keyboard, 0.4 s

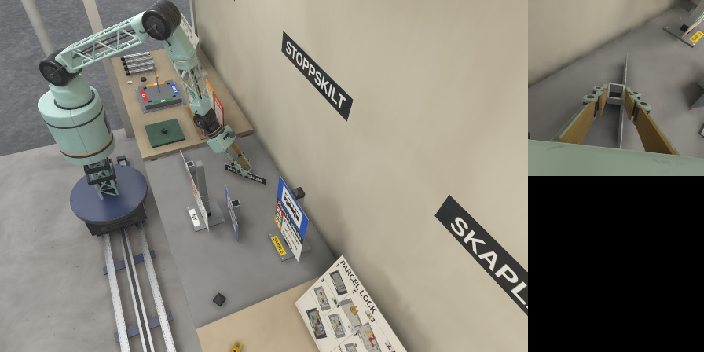R -37 1339 1256, 59 76 -27, -42 0 -91, 39. Base. Camera 1379, 3 74 67, 100 -4 0

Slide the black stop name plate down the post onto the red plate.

> r22 s1 x38
